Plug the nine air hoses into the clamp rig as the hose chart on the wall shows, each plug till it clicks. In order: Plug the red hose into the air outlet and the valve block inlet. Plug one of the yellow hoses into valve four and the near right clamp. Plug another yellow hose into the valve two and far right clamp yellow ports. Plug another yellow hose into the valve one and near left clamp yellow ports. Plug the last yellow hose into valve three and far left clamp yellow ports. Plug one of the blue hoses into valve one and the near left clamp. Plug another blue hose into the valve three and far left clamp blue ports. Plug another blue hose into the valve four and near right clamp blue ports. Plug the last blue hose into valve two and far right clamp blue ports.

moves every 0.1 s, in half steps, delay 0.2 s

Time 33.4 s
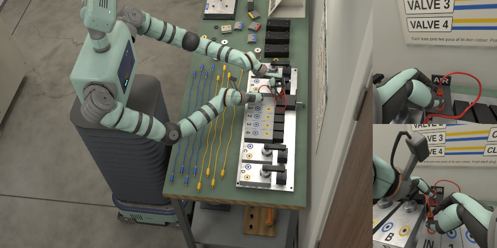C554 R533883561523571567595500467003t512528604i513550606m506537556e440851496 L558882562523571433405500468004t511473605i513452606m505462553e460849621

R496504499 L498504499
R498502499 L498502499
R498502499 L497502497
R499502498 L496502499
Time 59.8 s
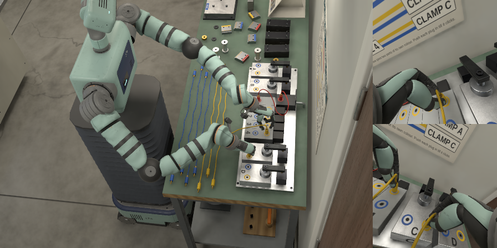C554 R517884490515595527589500455000t514531604i514545605m506537553e423848455 L538881516504595470401500487011t512477605i512444605m506464562e466823583

Rt499507498i501494498 Lt500494499i500504500
Rt499506498i501495498 L500496500
Ri501496498m500500501 Lt500494500
Rt499505499m500500502 Lt500496500i500504500
Rt499507498i500495498 Lt500497500i500504500
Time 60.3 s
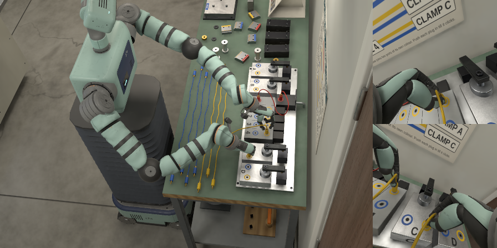C554 R517884490515595527589500455000t514530604i514545605m506537553e423848454 L538881516504595470401500487005t512473604i513447605m506464562e466823583

Rt500510497i501492497 Lt500497500i500504500
Ri501491497m500500499 Lt500498499i500502499
Lt501493498i501505498m500500499
Lt501489497i501509497m500500497
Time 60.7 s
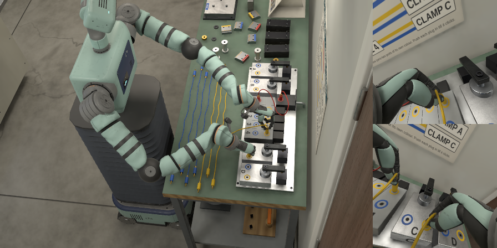C554 R517884490514595527589500455000t514531604i514545605m506537555e423848455 L538881516504595470401500487000t513469605i513451605m506464562e466823583

Lt501491497
Lm500500497
L498498501t501492497m500500497
Rt499508497i501493497m500500499 L498500501t501491497
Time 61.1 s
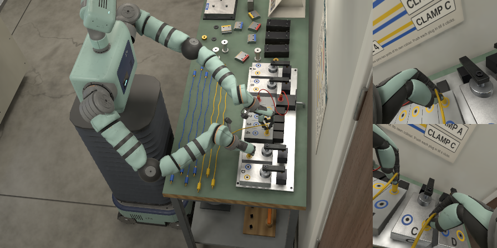C554 R517884490515595527589500455000t514531604i514545605m506537553e423848455 L538881516504595470401500487000t513467604i513452605m506464560e466823583

Lm500500497
L498504501
Rt499509497i501492497 L498508501t501490497i502509497m500500497
Rt499510497 L500514500
Ri501491497 L500520500m500500498
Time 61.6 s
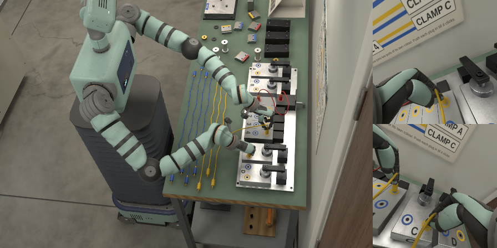C554 R517884490515595527589500455000t514531604i514545605m506537553e423848455 L538881516504595469401500487000t513467604i513453605m506463556e465823582

Ri502491497 L499522502
L499524504
L501528504m500499499
Rt499508497 L501530504
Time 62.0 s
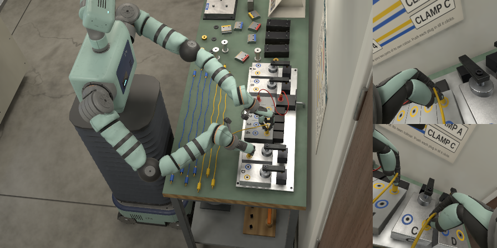C554 R517884490515595527589499454000t514532604i514546605m506537553e423848455 L538882516505595469401500487000t515467604i515453605m506463554e463824579

Rt499507498i500491497 L501524502
Rt499506498i500492497 L499524504t498494498i500505498
L499518504t497494498i499504499m500500501
Rt499505498i501493497 L499510504m500500502
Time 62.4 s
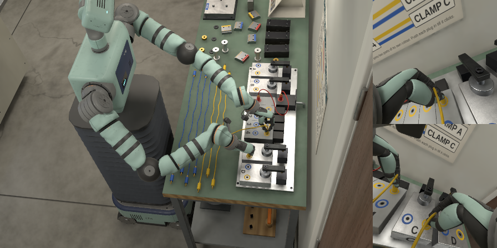C554 R517883490515595527589499454000t514532604i514546605m506537553e423848455 L538884516505595469401501487000t516467604i515454604m506463553e462824576

R501508498t499504499i500494498m500500501 L499506504
Rt499506498
Rt499510497i501492497 Lt498492498i501505498m500500501
Lt498491497i501506497
